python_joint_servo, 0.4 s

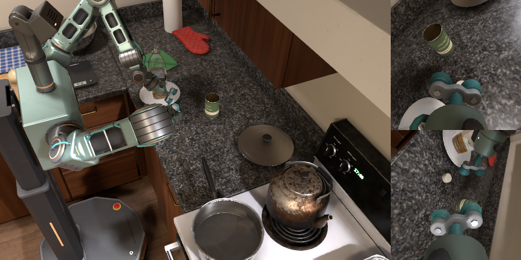R joints 136 33 33 133 0 14 26, 485 -69 164, 44 66 -61, 33 52 79, 40. L joints 137 8 37 129 26 29 133, 525 69 128, 66 -25 -71, -70 -53 -47, 40. Torso joints 711. Camera 142 -1113 1192, 27 64 -72, 92 -38 0
right.servo_j([2.378, 0.575, 0.578, 2.313, 0.005, 0.246, 0.460])
right.gripper.move(0.040)
left.servo_j([2.395, 0.142, 0.647, 2.243, 0.462, 0.511, 2.319])
left.gripper.move(0.040)
torso.move(0.711)

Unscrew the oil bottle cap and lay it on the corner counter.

left.servo_j([2.393, 0.133, 0.651, 2.236, 0.465, 0.505, 2.326])
